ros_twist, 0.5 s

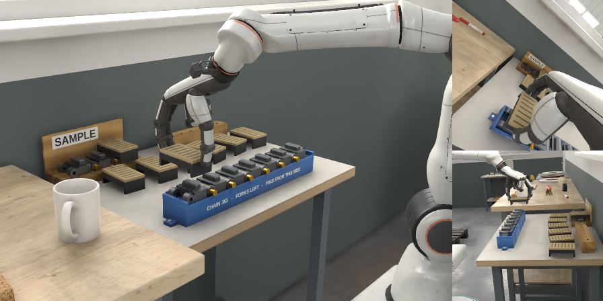R 533 235 152, 2 0 -100, 100 -2 2, 96, tips 21 8 177, 34 125 178, 9 125 178, -15 60 80, -31 59 72. Base. Camera -295 1049 538, 63 -71 -32, -75 -66 2

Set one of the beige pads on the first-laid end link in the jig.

twist: {linear: {x: -0.023, y: -0.008, z: -0.055}, angular: {x: 0.00, y: 0.00, z: 0.00}}
gripper: {position: 0.081}
thumb: {thumb_x: 0.000, thumb_y: 0.000, thumb_z: 0.000}
index: {index_x: 0.000, index_y: 0.000, index_z: 0.000}
middle: {middle_x: 0.000, middle_y: 0.000, middle_z: 0.000}
ring: {ring_x: 0.000, ring_y: 0.000, ring_z: 0.000}
little: {little_x: 0.000, little_y: 0.000, little_z: 0.000}
cmd_vel: {linear: {x: 0.000, y: 0.000}, angular: {z: 0.000}}
